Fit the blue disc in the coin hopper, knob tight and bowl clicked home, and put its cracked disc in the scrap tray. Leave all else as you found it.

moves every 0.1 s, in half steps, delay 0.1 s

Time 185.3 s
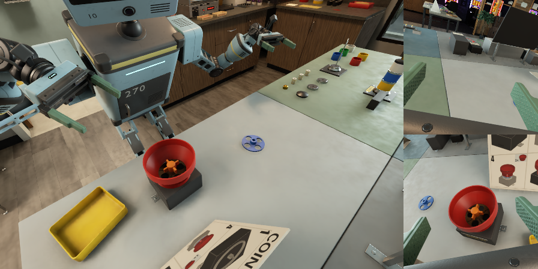C543 R441564339583550475463514408110e335579333 L590577474538506408408496461110e514626537

hold
B500498501
B500495504
B500489508
B499483513
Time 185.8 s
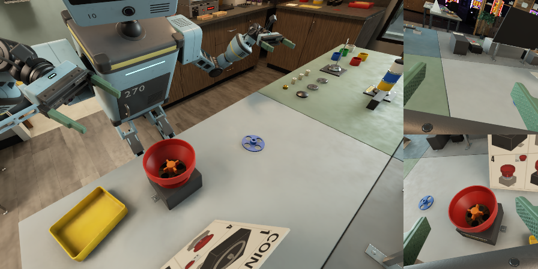C543 R441563338583550475464514408110e335579332 L589577474539506408408496461110e513626537

B499478517
B500474520
B500470522
B500467524
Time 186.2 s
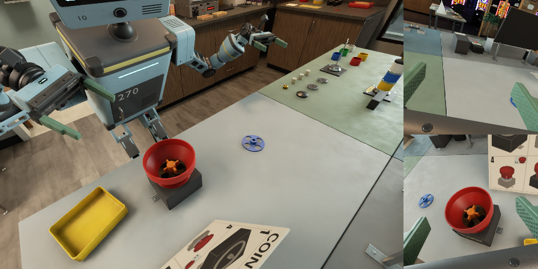C543 R439563333584550479469514406110e334579322 L580577477544506410410496456110e503626536

B499465526
B499464528
B500464528
B500464527
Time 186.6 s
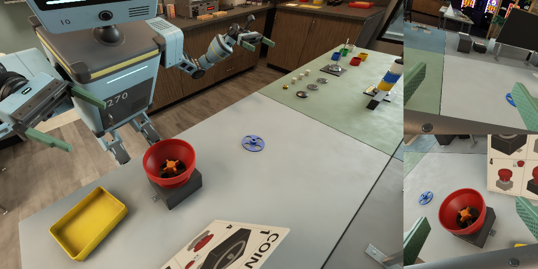C543 R438563325585550486476514404110e334579306 L567577480551506414414496449110e485626532

B500465526
B500467525
B500470523
B499474520
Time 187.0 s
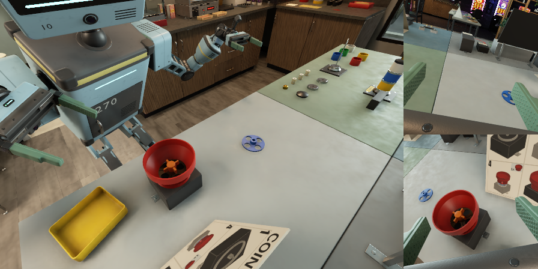C543 R437564317586550493484514402110e335579290 L554577481557506418418496442110e468626527

B499478517
B500483513
B500488509
B500494505
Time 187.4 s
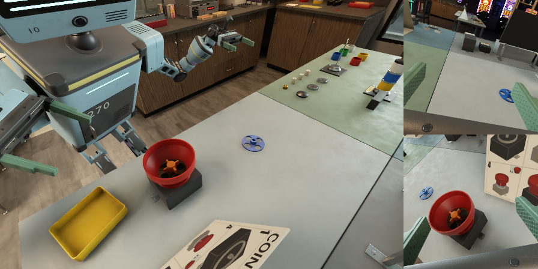C543 R437564313586550497488514402110e337579280 L546577482561506421421496439110e457626524

hold
hold
hold
hold
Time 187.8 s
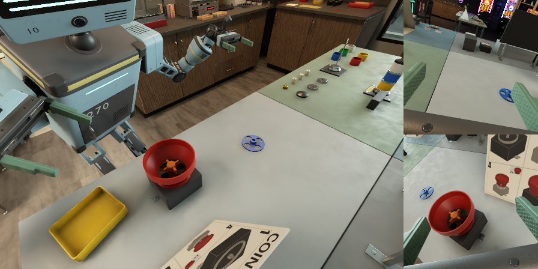C543 R438563313586550497489514402110e337579278 L546577482562506422422496438110e455626523

hold
R520516499499502504460
R542532500497504509460
R561548503496506511460
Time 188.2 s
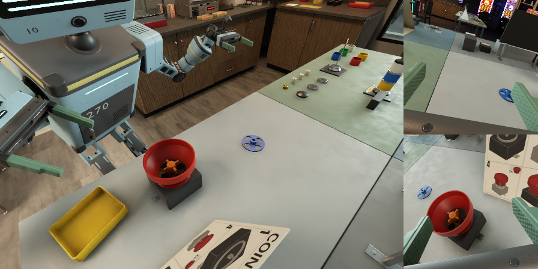C543 R440566313585552496488513402095e340580278 L545577482562506422422496438110e455626523

R568556508494508513460
R569560516494510515467
R566562520492510517500
R560564523492510517500
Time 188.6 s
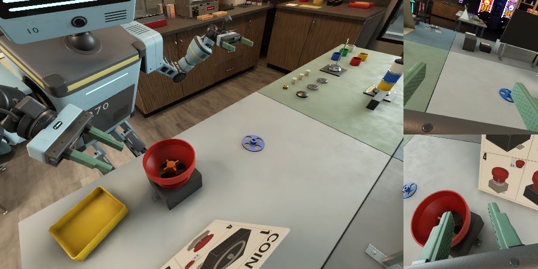C543 R454578315579560489481508402040e362587275 L545577482562506422422496438110e455626523

R552562525494508515500
R541548520496506511500
R532534511495506509500
R517518506
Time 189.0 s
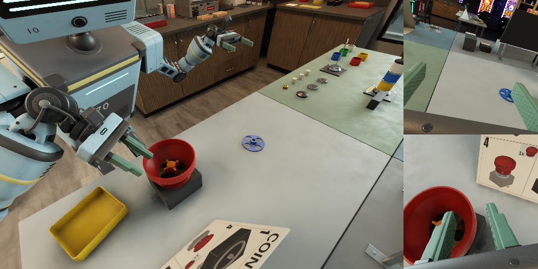C543 R465589319572567482475501403040e380591279 L545577482562506422422496438110e455626523

hold
hold
hold
R515522494
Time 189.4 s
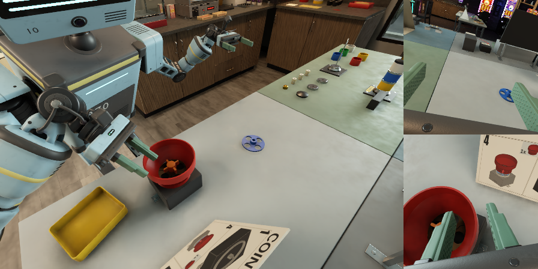C543 R466591320571568481474500403040e384592280 L545577482562506421422496438110e455626523

R529544490
R529554490
R519550493
R508542497
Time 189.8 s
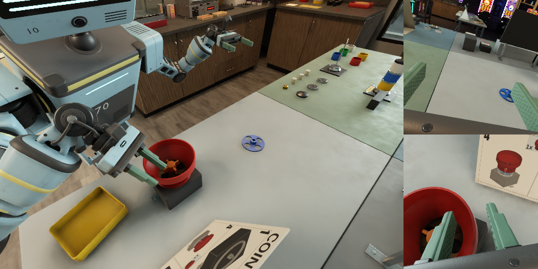C543 R471600318571568481474500403040e383596280 L545577482562506422422496438110e455626523

R502532498
R500518500
hold
hold
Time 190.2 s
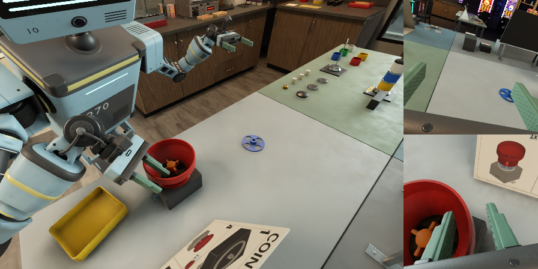C543 R472605318571568481474500403040e380599281 L545577482562506421422496438110e455626523

R500500500500500500460
hold
hold
hold
hold
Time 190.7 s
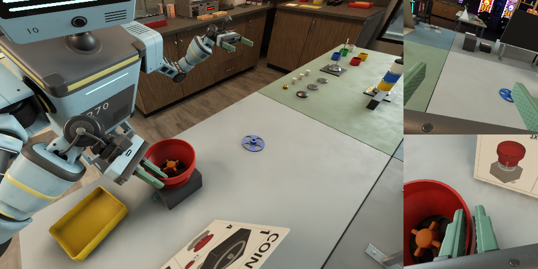C543 R472605318571568481474500403007e381599281 L545577482562506422422496438110e455626523

hold
hold
hold
R500494500494504501500
R501488504488504504500
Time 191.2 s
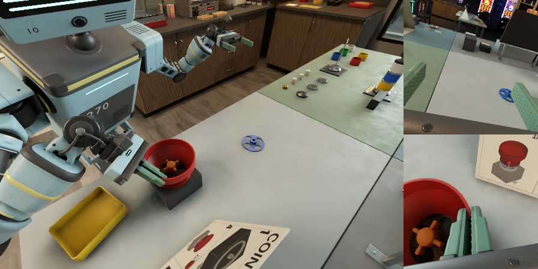C543 R472605318571568482475500403005e380599281 L545577482562506422422496438110e455626523

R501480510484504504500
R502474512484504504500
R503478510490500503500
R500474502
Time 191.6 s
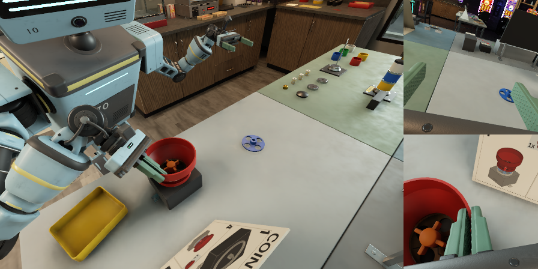C543 R472602319569568474474490404005e386597282 L545577482562506422422496438110e455626523

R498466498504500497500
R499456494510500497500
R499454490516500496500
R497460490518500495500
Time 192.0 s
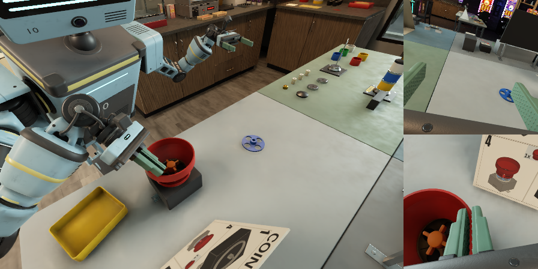C543 R472595319569568476474492404002e388593281 L545577482562506421422496438110e455626523

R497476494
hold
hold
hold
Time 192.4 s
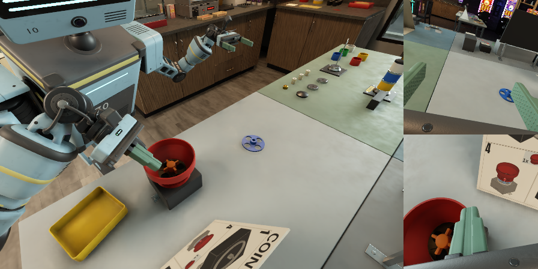C543 R472589318571568481474500403000e387591280 L545577482562506421422496438110e455626523

R492500503500508500540 L488518473502500502460
R484502504500516500500 L476538445507502503460
R479504507500522500500 L466554424509504505460
R479504507500524500500e519486503 L463560417509504507460
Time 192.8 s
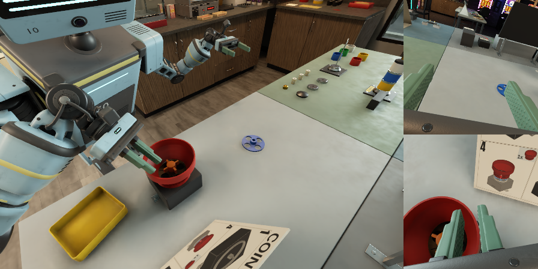C543 R469590318569568475467500406026e388591281 L542582475561510421421497439085e453628522

R481502507500522500500e516478502 L460562411509502507463
R486500504500516500500e510478500 L460556409511502506500
R492500503500508500500e506488501 L462550407511504506500
L465544402511504506500
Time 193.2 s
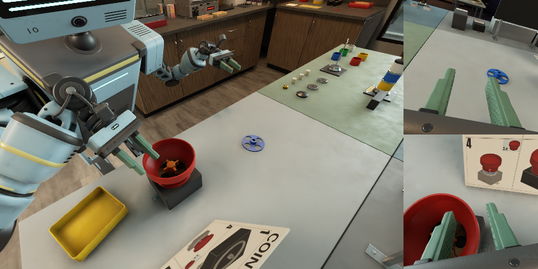C543 R466590320565568466454500411040e391588281 L534595455559519421420498440040e446632520

R500502500 L472538397513504508500
L482528393515504508500e559490489
L494516392513504508500
L500506391511504508500
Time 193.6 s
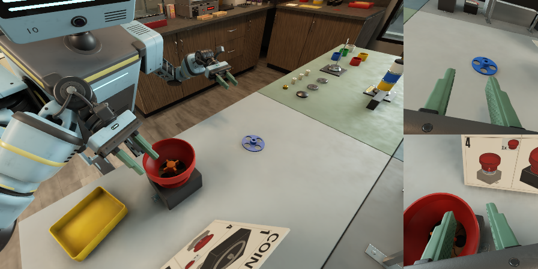C543 R466590320565568466453500412040e392587281 L529602433556529422419499442040e452632519

L498496391511504506500
L490490390513504506500
L478486392513504506500
L470486395511502506500
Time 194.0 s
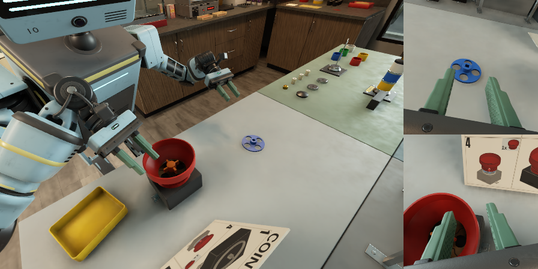C543 R466590320565568466453500412040e392587281 L528601409552538424417500444040e473628509

L459486399509502507500
L449484402509504507500
L438484408511504504500
L428484414511504504500
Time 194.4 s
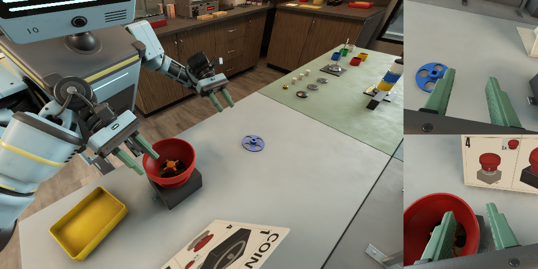C543 R466590320565568466453500412040e392587281 L518598387548546426416499445040e489627486

L420484423511504506500
L416482428511504506500e527470385
L420482425511504506500e538440399
L429482420513504508500e543416409
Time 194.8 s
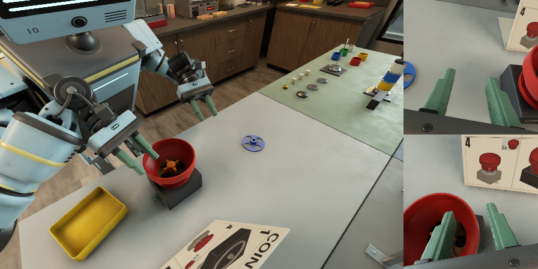C543 R466590320565568466453500412040e392587281 L501594370544554428415500448040e496624461

L443484416513502508500e536406414
L455486414511502508500e525406421
L467488430509502507500e515422441
L478492451507502503500e508444460
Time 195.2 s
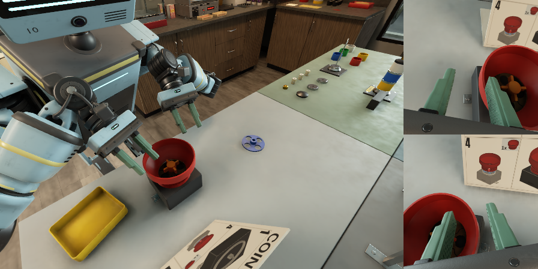C543 R466590320565568466453500412040e392587281 L489591352540563433414500449040e503604442

L490496475502502502500e503472481
hold
hold
L500500500
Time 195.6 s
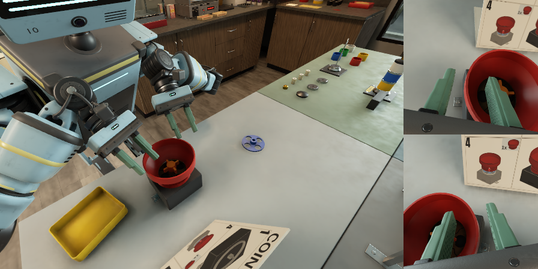C543 R466590320565568466453500411040e392587281 L487590347539564434414500450040e504597436

hold
R504514497e494496499 L504510489
R509538495e483496494 L514526474
R511552494e479506493 L520540469
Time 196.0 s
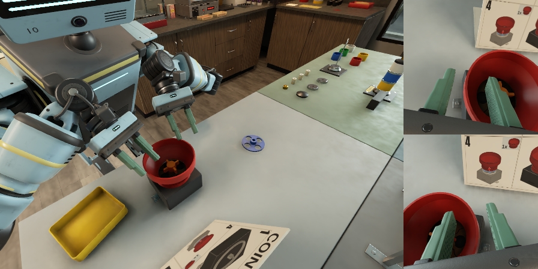C543 R466592320565568466453500412040e391587281 L488591346539564434414500450040e504597436

R509552495 L515544476
R504544497 L508540487
R500538500 L503538495
R500526500 L500524500
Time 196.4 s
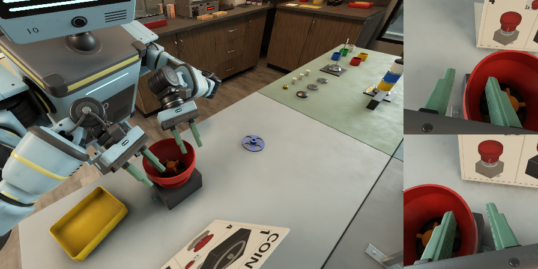C543 R468603319565568466453500412040e387590280 L491600341539564434414500450040e502602436

L498512500
hold
hold
R500500500500500500460 L500498500500500500460
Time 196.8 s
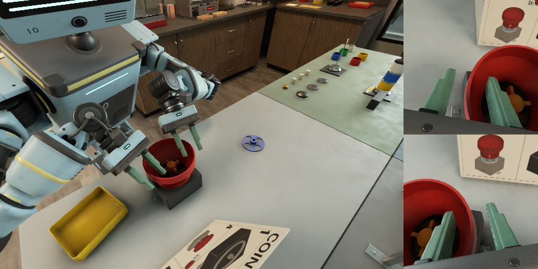C543 R468605319565568466453500411040e386592280 L490603341539564434414500450040e502604438

hold
hold
hold
hold
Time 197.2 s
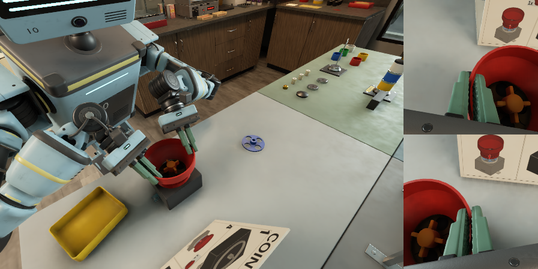C543 R468605319565568466454500411005e386592280 L491603341539564434414500450005e502604437

hold
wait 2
R500496500 L498498498
R500492500 L498494498
R500490500 L498490500
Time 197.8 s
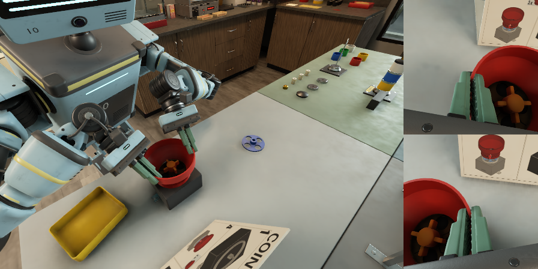C543 R468605319565568466454500411005e386592280 L491603341538564433413500450005e502604438

R500488500 L498488500
R502488500 L500488498
R502484500 L500484498
R500472500 L500472500
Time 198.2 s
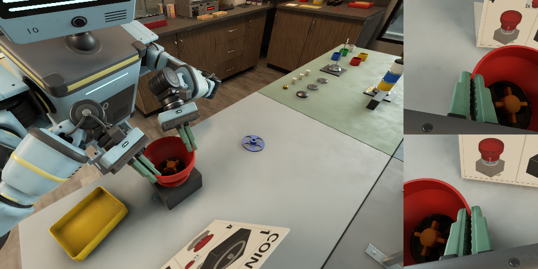C543 R468603319565568466454500411005e386591280 L491600341538564433413500450005e502602437

R500458502 L498458500
R500444502 L500444500
R500440500502504500525e521454503 L500440498
R502458500 L500458498
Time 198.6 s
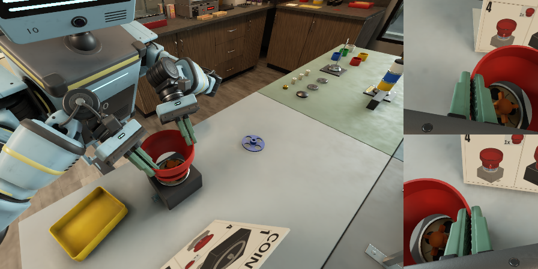C543 R468594319565568466454500411005e389586280 L490592341538564433413500451005e503598434

R500484500
R500500500500500500500
R498496500500500500510
R490478500e493472495
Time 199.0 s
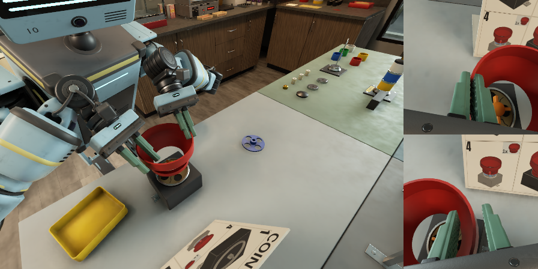C543 R468589319565568466453500412030e390582280 L490587341539564434414500450005e503594432

R482458499e487450492
R479452497e480444491
R482460499e481446495 L500498500
R490476500
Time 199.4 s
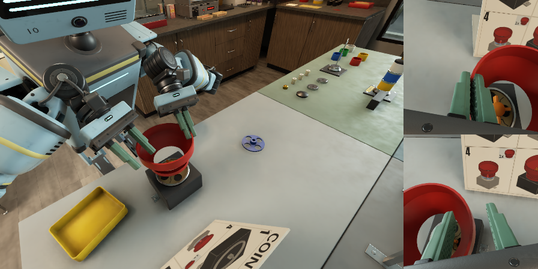C543 R465582318565568466453500412040e388574279 L490587341539564434413500450005e503594432

R496492499
hold
hold
L531500503
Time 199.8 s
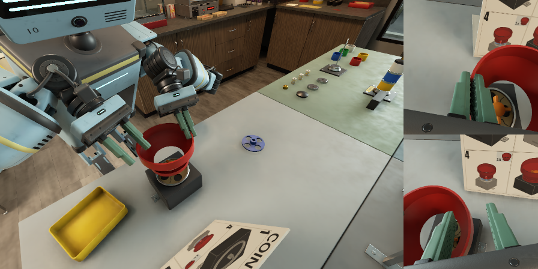C543 R463579318565568466453500412040e386569278 L491587341539564434413500450005e503594432

L564500507500498502500
L590500509500496502500
L602500509
L609500510498496500500
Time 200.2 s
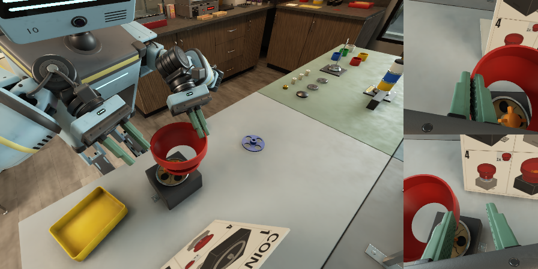C543 R463579318565568466453500412040e386569278 L502587342539565435414500449005e505594437

L609500510498496500500
L605506511500496500500
L603518511500496500500
L586546509500496500500
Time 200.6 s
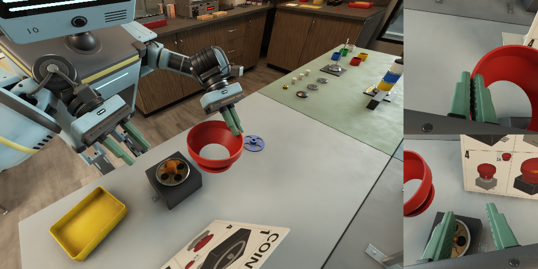C543 R463579318565568466453500412040e386569278 L525587344541565436415500447005e508593445

L568572508
L539592504
L516600502
L502592502
